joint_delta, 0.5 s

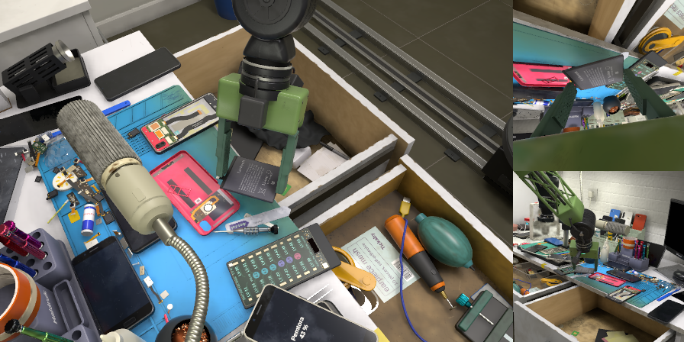R joints 16 66 68 44 35 -88, 1127 -211 150, 40 30 -87, -60 80 0, 82. Torso joints 697. Camera 1267 60 610, -27 -50 -83, -84 54 -5

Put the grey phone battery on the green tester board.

R466543386428714300490
